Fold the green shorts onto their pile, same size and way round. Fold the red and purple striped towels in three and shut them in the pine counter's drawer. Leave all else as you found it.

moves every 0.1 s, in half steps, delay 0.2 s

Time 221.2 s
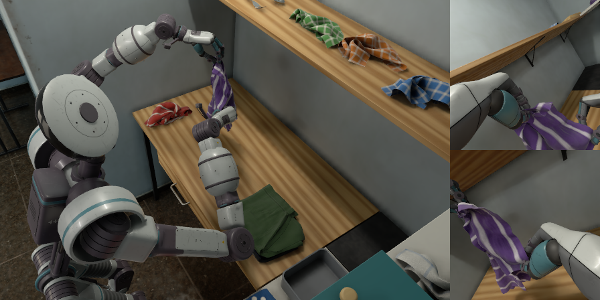C545 R502762578476555580593491535000t521550652i529568654m506567653e521795431 L497715607550587498413550503000t521449652i530430654m505429654e351740606

R532456469476498480500e538426497
R529452472477498479500e534424500
R528452474477496479500e531424502
R526448478477496479500e526422506
R523448481477498479500e523424511
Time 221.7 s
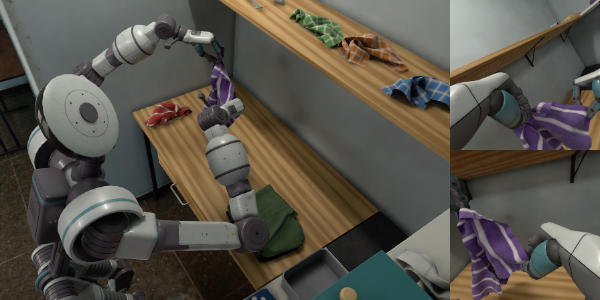C545 R511752568486575565590482540000t521550652i529568654m506567653e533775429 L497715607550587498413550503000t521449652i530430654m505429654e351740606

R518448484479500478500e517424517
R516450488479502478500e513426521 Le497496500
R513444491481504477500e508422524
R511444492481506477500e505422524
R511444492481506477500
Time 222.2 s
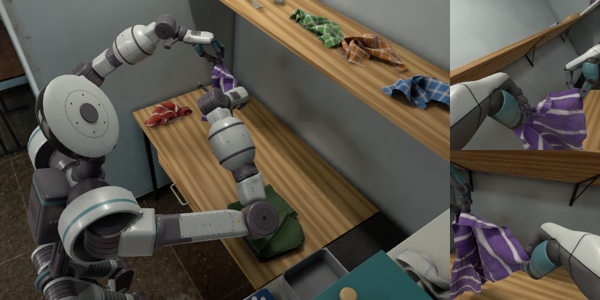C545 R518739563502587548585473546000t521551652i529568654m506567654e538755432 L498715607550587498413550503000t521449652i530430654m505429654e351740606

R511442495481504474500
R510442497481504474500
R507440500482506476500
R503448500486504481500e492434523
R501462502489502485500e493448515
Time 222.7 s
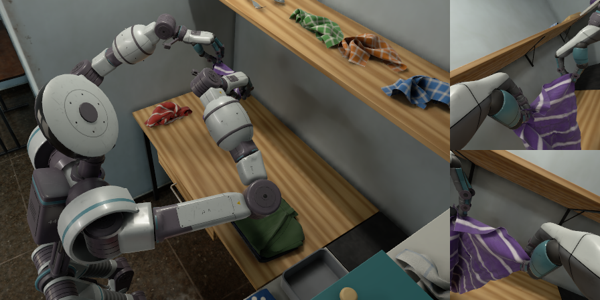C545 R522724560524592532579462548000t521551652i529568654m506567654e539735438 L497715607550587498413550503000t521449652i530430654m505429654e350739606

R502480499494502492500
R502492499
hold
hold
hold
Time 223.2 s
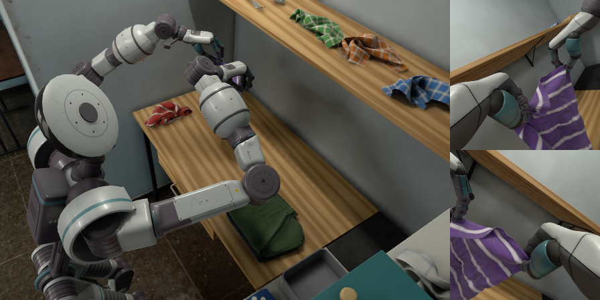C545 R523715560535591524576458549000t521551652i529568654m506567654e537724442 L497715607550587498413550503000t521449652i530430654m505429654e351740606

hold
hold
hold
hold
hold
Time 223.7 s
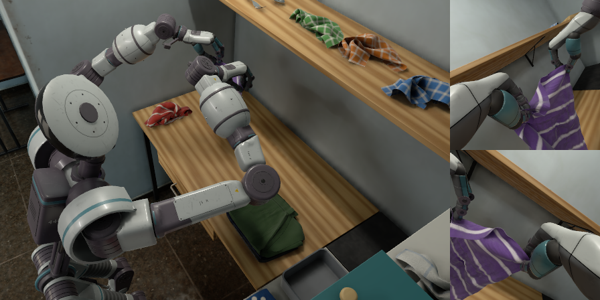C545 R523715560535591524576458549000t521551652i529568654m506567654e537724442 L497715607550587498413550503000t521449652i530430654m505429654e351740606

hold
hold
hold
hold
hold
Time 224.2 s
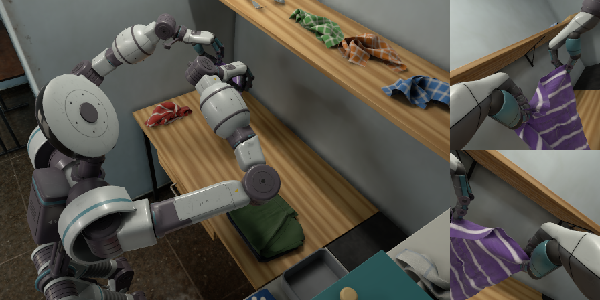C545 R523715560535591524576458549000t521551652i529568654m506567654e537724442 L497715607550587498413550503000t521449652i530430654m505429654e351740606

hold
hold
hold
hold
hold
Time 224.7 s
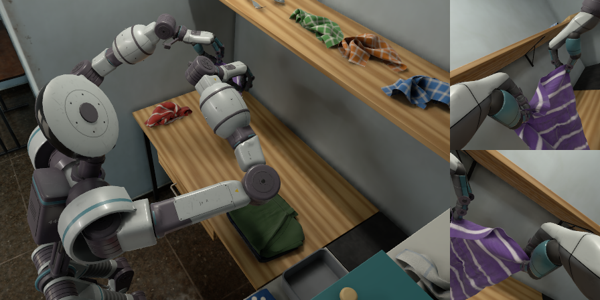C545 R523715560535591524576458549000t521551652i529568654m506567654e537724442 L497715607550587498413550503000t521449652i530430654m505429654e351740606

hold
hold
hold
hold
hold
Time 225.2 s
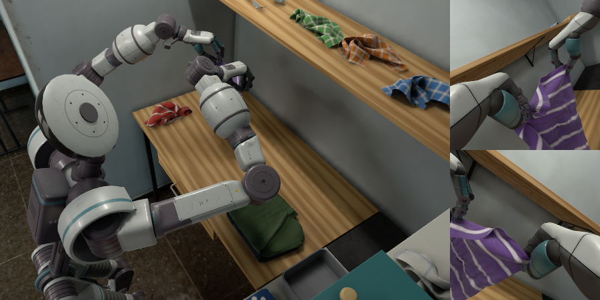C545 R523715560535591524576458549000t521551652i529568654m506567654e537724442 L497715607550587498413550503000t521449652i530430654m505429654e351740606

hold
hold
hold
hold
hold
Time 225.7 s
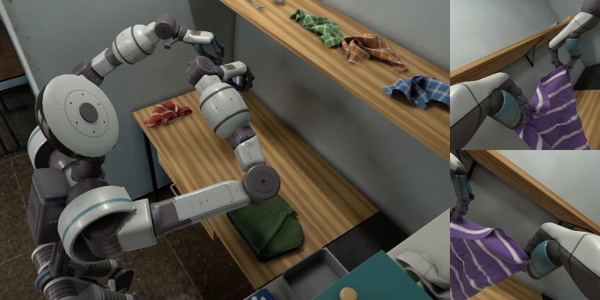C545 R523715560535591524576458549000t521551652i529568654m506567654e537724442 L497715607550587498413550503000t521449652i530430654m505429654e351740606

hold
hold
hold
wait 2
R498498504499498498500 L497512500494500502500
R496494508500496497500 L496524498485498503500
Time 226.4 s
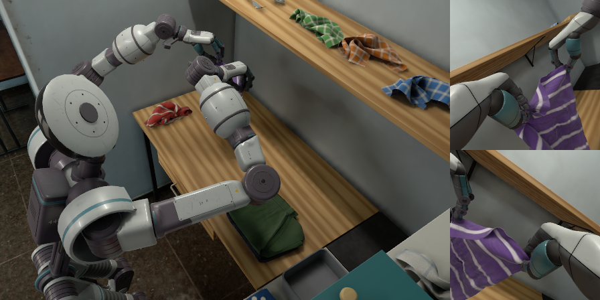C545 R523715560535591524576458549000t521551652i529568654m506567654e537724442 L497715607550587498413550503000t521449652i530430654m505429654e351740606

R494490512502496496500 L495536496478496506500
R493488515504494495500 L495542496471496508500
R492486516504494495500 L494546495470496510500
R493488515504494495500 L494546495470494510500
R493488515504494495500 L494542495470494510500
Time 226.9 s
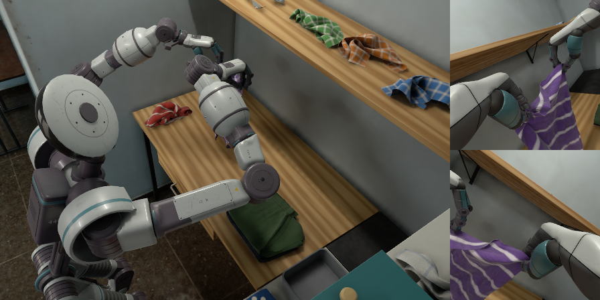C545 R522713562537589526573455551000t520551652i529568654m506567654e537723443 L496722605546588486411545493000t521449652i530430654m505429654e349742606

R493490515504494495500 L492540493470496510500
R493490515504494495500 L492538493469494505500
R493490515504494495500 L494536492470492500500
R492490513503496498500 L493534488470492500500e468504494
R492490513503496498500 L495534486469492498500
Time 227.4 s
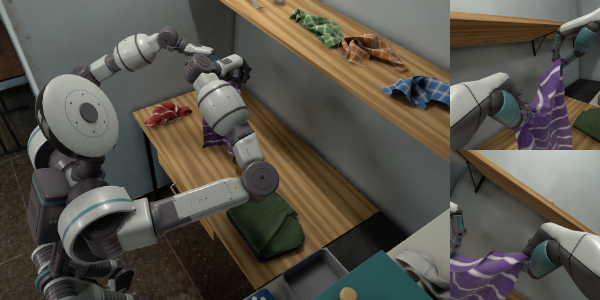C545 R521710566539587531568450554000t520551652i529568654m506567654e536723444 L494733603540584463409534477000t521449652i530430654m505429654e345745605

R495490514503496498500 L498532484470490497500
R498490514502496496500e498492501 L501534482470490497500
R498492514504496495500e498492501 L501532482470490497500
R495492514505496496500 L502530479469492498500
R495496514503496498500 L504530478469492498500
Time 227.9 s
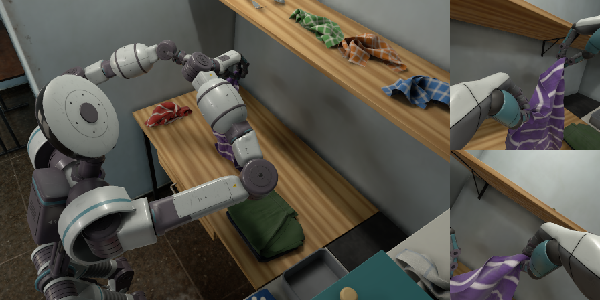C545 R519707570541585534564447555000t520551652i529568654m506567654e536722446 L493742598546570445412527461000t521449652i530430654m505429654e337747603

R497492512503496498500 L505524476470492497500
R497496510503496498500 L505520479476492498500
R498496507 L504514485482494499500
R498498504502498499500 L501508492490498500500t503487494i499510495m501502498
Lt501509500i500493499m501490500
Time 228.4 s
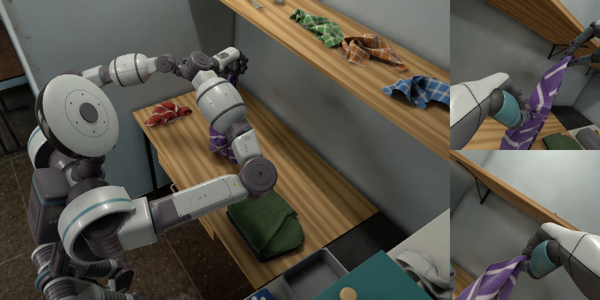C545 R518706574542582538561443556000t520551652i529568654m506567654e535722447 L495748592552552432416516448000t521449652i530430654m505429654e333749601

R500500500 L500500500t500524501i500482500m500482500
Lt500527502i500479501m500483500
Lt500519502m500489501
Lt500507501i500495501
Li500499500
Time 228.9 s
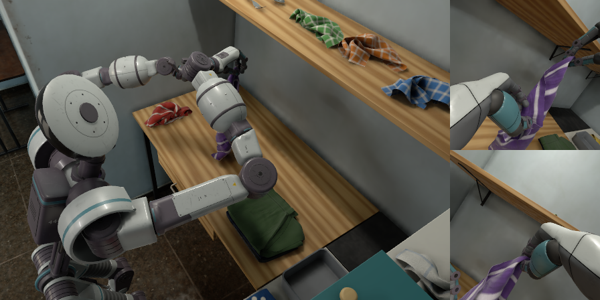C545 R518705575542582539560443556000t520551652i529568654m506567654e535722447 L495749590553549431417514447034t521468653i530415654m506413654e332750601

hold
hold
hold
hold
R500500500
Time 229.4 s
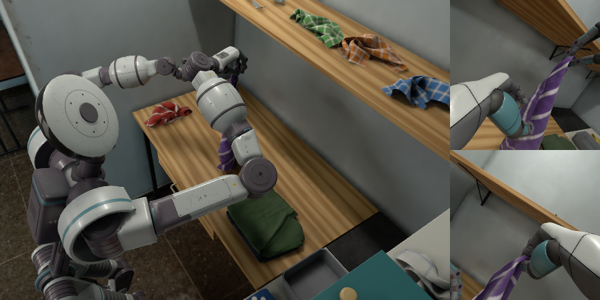C545 R518705575542582539560443556000t520551652i529568654m506567654e535722447 L495749590552549431417514447045t521475653i530409654m506409655e332750601

hold
hold
hold
L495506506497498500500
L489512513492496499500
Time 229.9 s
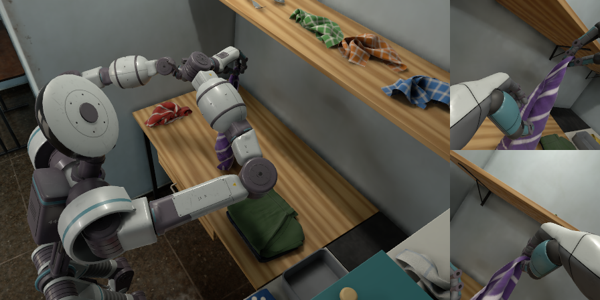C545 R518705575542582539560443556000t520551652i529568654m506567654e535722447 L495749590552549431417514447045t521475653i530409654m506409655e332750601

L481518519489494498500
L478524524486492498500
L477524526485492496500
L477524526485492496500
L476526525486492498500
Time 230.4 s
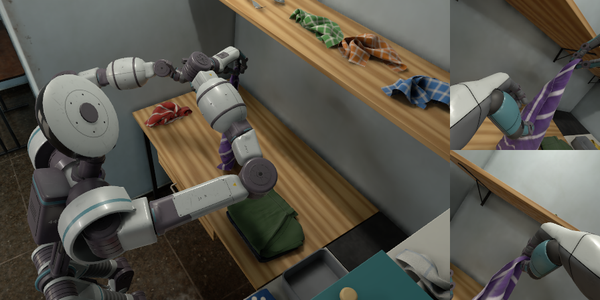C545 R518705575542582539560443556000t520551652i529568654m506567654e535722447 L491753594556544430419510442045t521475653i530409654m506409655e327749599

L476526525484492499500
L478526524483492497500
L479524525485492496500
L481520521488494497500
L486514515492496499500
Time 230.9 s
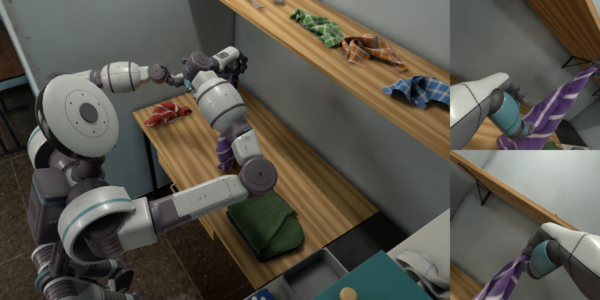C545 R518705575542582539560443556000t520551652i529568654m506567654e535722447 L486758601562533429424504436045t521475654i530409654m506409655e320749597

L493508508
L500502503498498501500
hold
L500500500500500500500
hold
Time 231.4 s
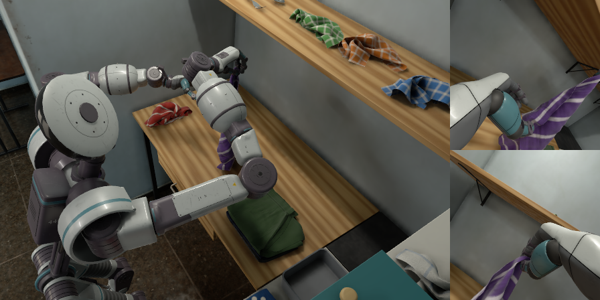C545 R518705575542582539560443556000t520551652i529568654m506567654e535722447 L483762605566526429427500432045t521475653i530409654m506409655e317749596

hold
hold
hold
hold
hold
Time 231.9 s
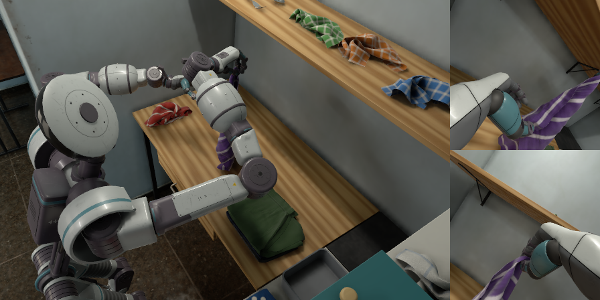C545 R518705575542582539560443556000t520551652i529568654m506567654e535722447 L483762605566526429427500432045t521475653i530409654m506409655e317749596

hold
hold
hold
hold
hold
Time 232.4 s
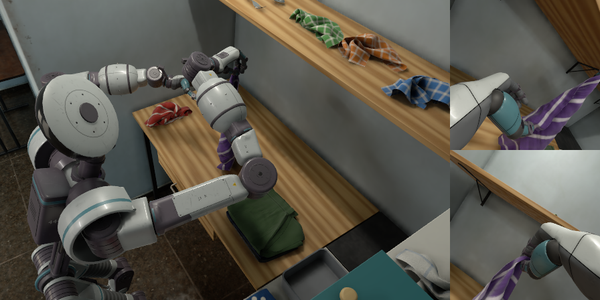C545 R518705575542582539560443556000t520551652i529568654m506567654e535722447 L483762605566526429427500432045t521475653i530409654m506409655e317749596

hold
hold
hold
hold
hold
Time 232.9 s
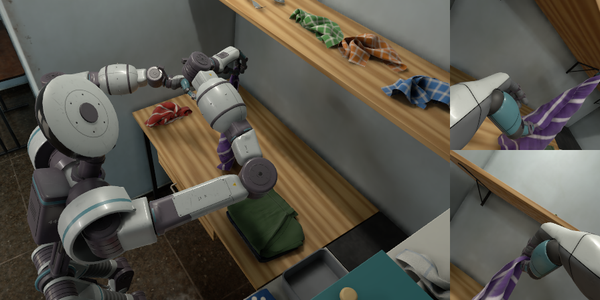C545 R518705575542582539560443556000t520551652i529568654m506567654e535722447 L483762605566526429427500432045t521475653i530409654m506409655e317749596

hold
hold
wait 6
Le500514497
L500500497e502526496
Le501532494
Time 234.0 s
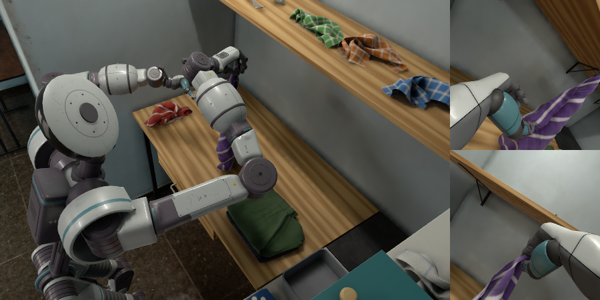C545 R518705575542582539560443556000t520551652i529568654m506567654e535722447 L483762605566526429427500432045t521475653i530409654m506409655e317749596

Le505528496
Le504530495
Le505536494
Le507540492
Le506542491
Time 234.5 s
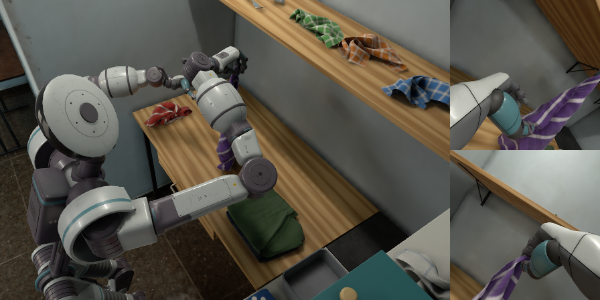C545 R518705575542582539560443556000t520551652i529568654m506567654e535722447 L483762605566526429427500432045t521475654i530409654m506409655e317756594

Le510546490
Le512546489
Le513548488
Le515552487
Le519558486
